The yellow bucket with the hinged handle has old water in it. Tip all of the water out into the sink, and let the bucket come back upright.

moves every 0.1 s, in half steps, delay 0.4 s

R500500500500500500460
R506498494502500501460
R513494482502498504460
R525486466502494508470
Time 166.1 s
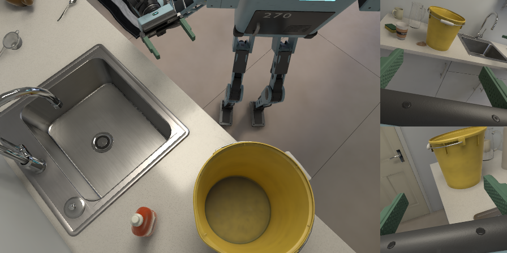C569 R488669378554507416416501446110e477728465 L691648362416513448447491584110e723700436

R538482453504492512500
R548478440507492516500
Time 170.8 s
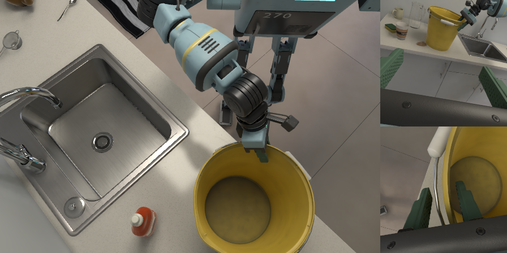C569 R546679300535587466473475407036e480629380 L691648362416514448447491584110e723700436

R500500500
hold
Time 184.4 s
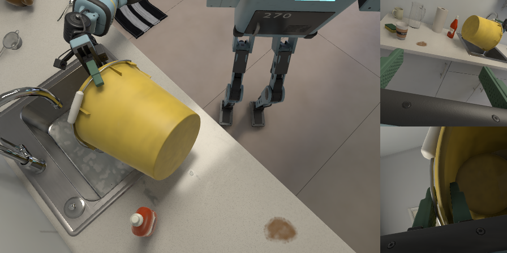C569 R443655337545495411504600497020e444686454 L691648362416514448447491584110e723700436

Re515540471
Re517540468
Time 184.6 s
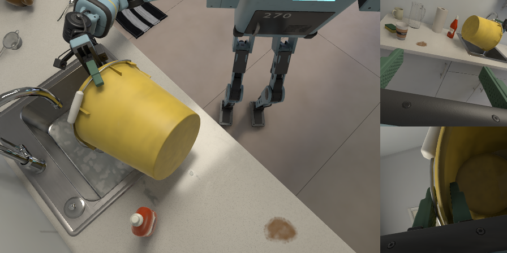C569 R443655337545495411504600497020e445690452 L691648362416513448447491584110e723700436

Re519540465
R501498503e520538463
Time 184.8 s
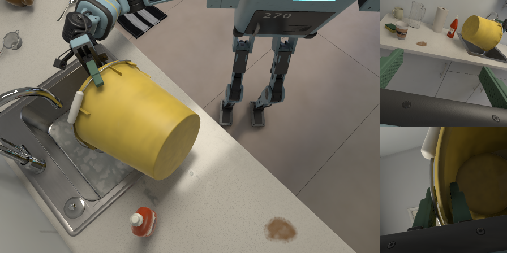C569 R443655337545495411504600497020e446694449 L691648362416514448447491584110e723700436

Re524538460
R500498500e524536456
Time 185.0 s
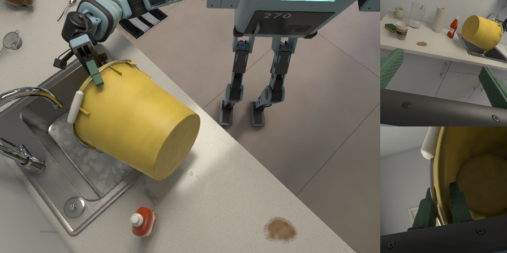C569 R443655337545496411504600497020e447698446 L691648362416514448447491584110e724700436

Re526534453
R500500500e527532451
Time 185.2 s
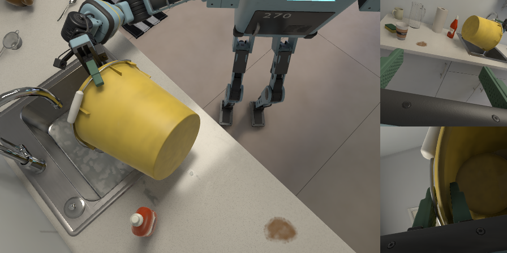C569 R443655337545496411504600497020e449702442 L691648362416514448447491584110e723700436

Re528528449
Re530526446
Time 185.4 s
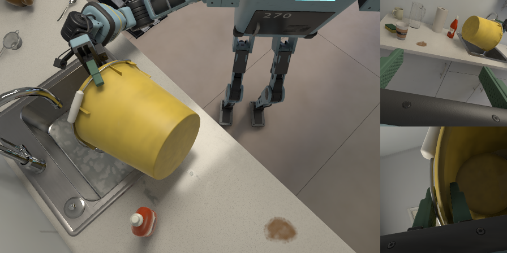C569 R443655337545496411504600497020e452705438 L691648362416513448447491584110e723700436

Re531522444
R503498499e529518447
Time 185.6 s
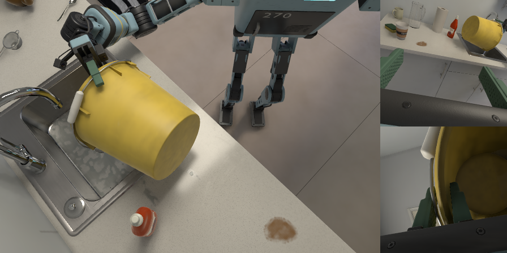C569 R443655337545496411504600497020e454708433 L691648362416514448447491584110e723700436

R507498497498500499500e518508466
R512500491501500503500e504498486
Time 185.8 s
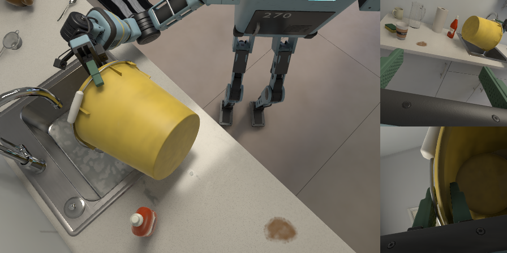C569 R443655337545496411504600497020e457711427 L691648362416514448447491584110e723700436

R522500483507500509500e494490494
R532502477511500513500e488484497
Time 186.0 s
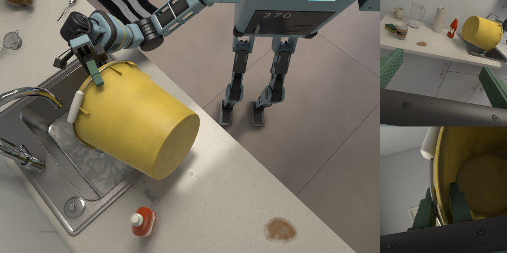C569 R443655337545496411504600497020e460713422 L691648362416514448447491584110e723700436

R543504470514500520500e483478497
R550506462516500524500e481470493
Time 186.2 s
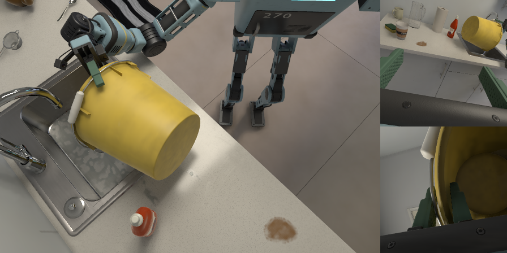C569 R444655336545497411503600498020e461712420 L691648362416514448447491584110e723700436

R555498458520498526500e475454487
R557486459520498526500e470438480
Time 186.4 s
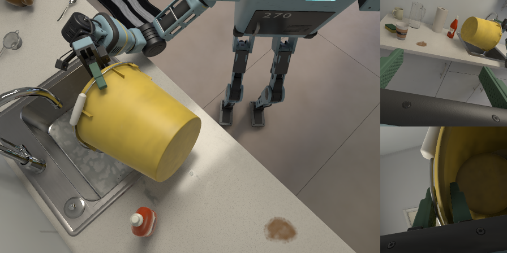C569 R447655334545503411498600502020e459711420 L691648362416514448447491584110e723700436

R556472461519500527500e471424471
R553460462520500528500e475412460
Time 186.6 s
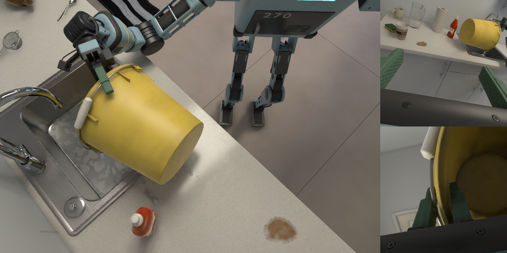C569 R452657330544513411489599509020e457707420 L691648362416514448447491584110e723700436

R548458466519498527500e487410448
R546462467519498527500e505422438
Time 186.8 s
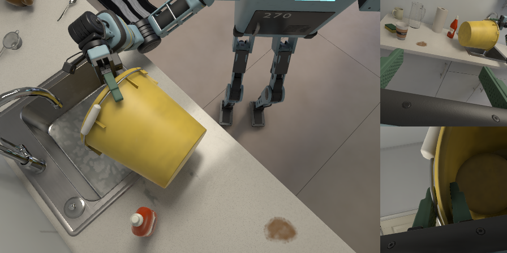C569 R459656324542528414476595519020e454700418 L691648362416514448447491584110e723700436

R543470467519500527500e519432430
R542476469519500527500e528440430
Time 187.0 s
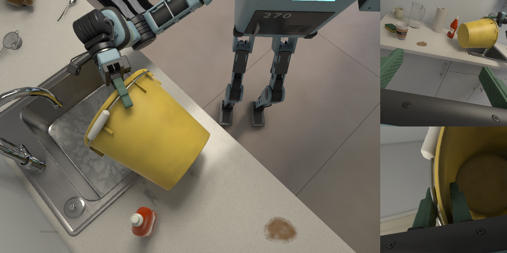C569 R463653321539537416468591526020e451691414 L691648362416514448447491584110e723700436

R537486473519500527500
R534490478519498527500
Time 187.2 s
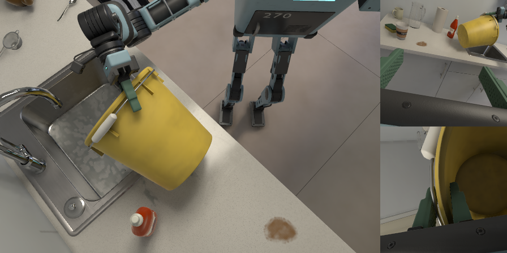C569 R468649318534549420458584533020e451682407 L691648362416514448447491584110e723700436

R537498480519494527500
R546502481517490526500e529452459
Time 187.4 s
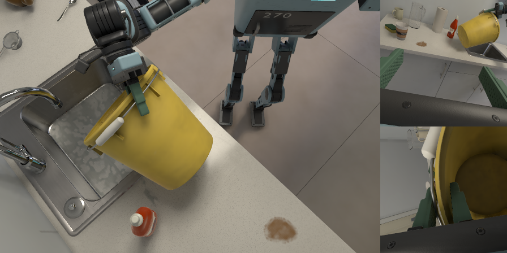C569 R473647314528559424449576540020e454675399 L691648362416514448447491584110e723700436

R559506484514482523500e521450473
R569506490511474521500e517452480
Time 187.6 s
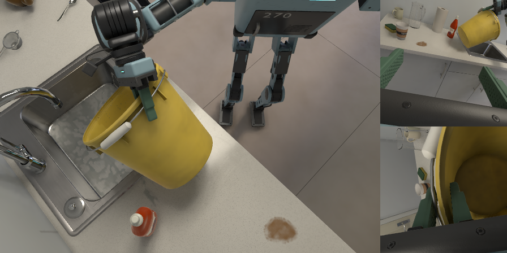C569 R477645311519570431439564547020e457670393 L691648362416514448447491584110e723700436

R574506493508468519500e519460479
R573508495507468516500e527476474
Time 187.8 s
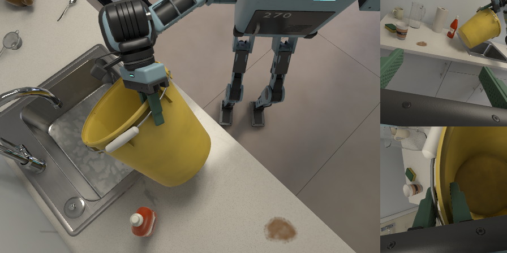C569 R481645309515575436433556549020e461665389 L691648362416514448447491584110e723700436

R574506497505466515500e531484472
R571508498502466515500e524478479
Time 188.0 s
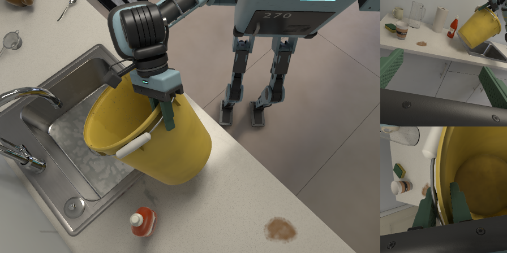C569 R490647307514581442423545545020e462660387 L691648362416514448447491584110e723700436

R566510502502466515500e523482481
R564508506502466515500e527486479
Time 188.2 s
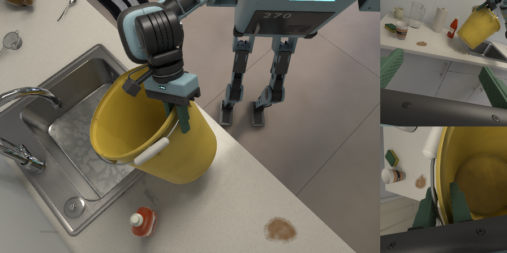C569 R495648306515582445417541538020e465657384 L691648362416513448447491584110e723700436

R561512504502466515500
R558512504500466516500
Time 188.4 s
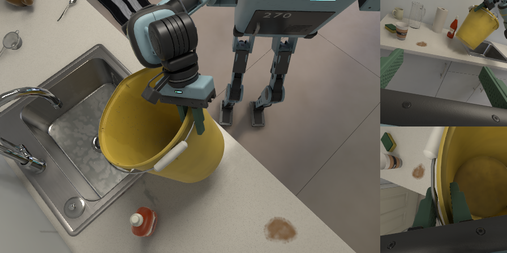C569 R504649306518584449410535527020e468656382 L691648362416514448447491584110e723700436

R552512506500466516500
R548512505500466516500
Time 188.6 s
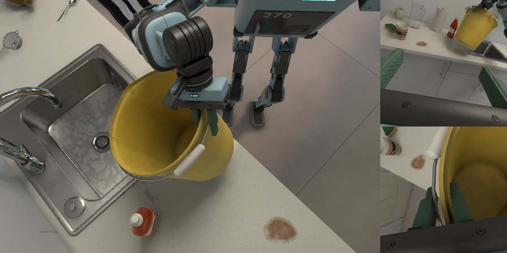C569 R511650306520586453406530515020e470654380 L691648362416514448447491584110e723700436

R545512506498466515500
R544512505496468514500
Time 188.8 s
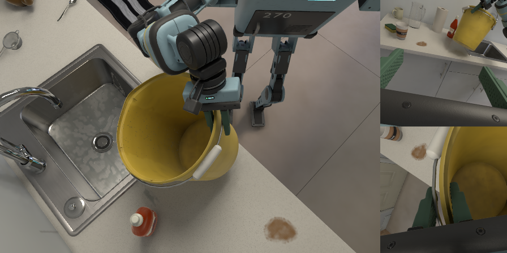C569 R518652306521587456403525503020e473654377 L691648362416514448447491584110e723700436

R541514506496468514500
R536514505495466513500
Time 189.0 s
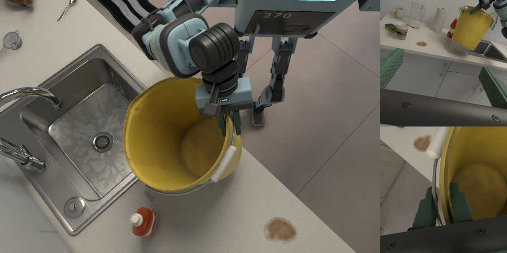C569 R523653306522589459402519490020e476654375 L691648362416514448447491584110e723700436

R533514503495464513500
R530514501493466512500
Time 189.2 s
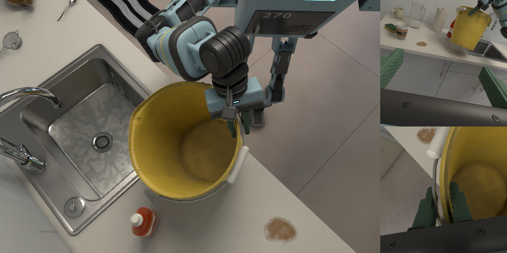C569 R528655307523589461404514477020e478654374 L691648362416514448447491584110e723700436

R528514500494466510500
R524512498494466510500
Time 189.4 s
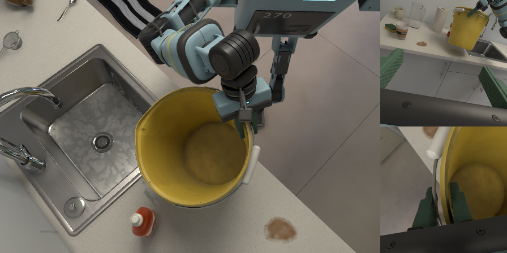C569 R533657307524590463407509464021e480655373 L691648362416514448447491584110e723700436

R521512496491466511500
R519512495490466508500
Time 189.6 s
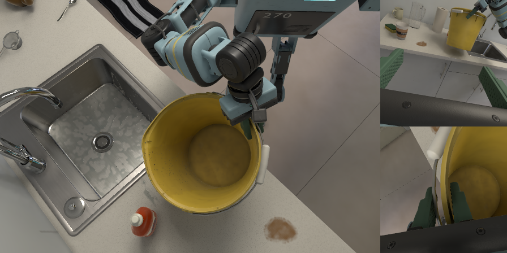C569 R537658307525590465413505451021e481656372 L691648362416514448447491584110e723700436

R516512493490466508500
R513512489490466508500
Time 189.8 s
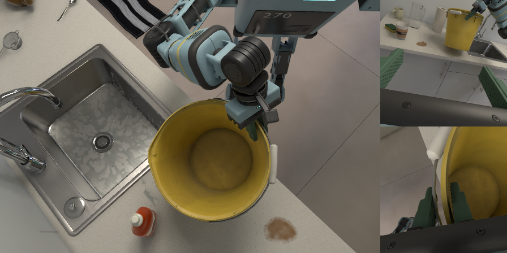C569 R540660307527590467420501440021e483656371 L691648362416514448447491584110e723700436

R513514487490466508500
R510514483490466506500
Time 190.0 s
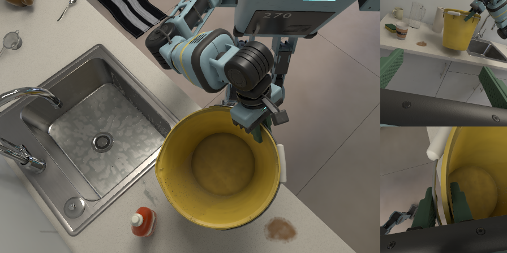C569 R543662306529590468432497427021e484657370 L691648362416514448447491584110e723700436

R509518482488466504500
R507526481488470504500
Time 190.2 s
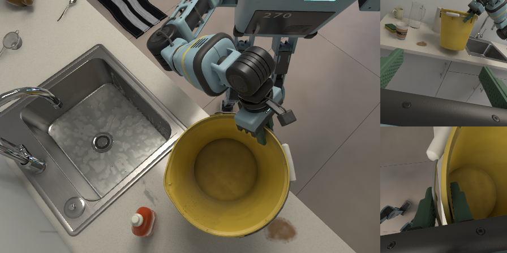C569 R544664306531590469440494420021e485658370 L691648362416514448447491584110e723700436

R502538485490480506500
R501546491490488506500
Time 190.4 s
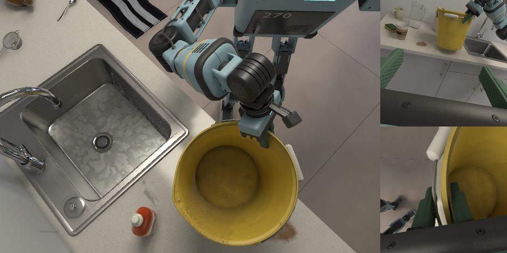C569 R545666304533590472451490413021e486659369 L691648362416514448447491584110e723700436

R499538495
R499524497
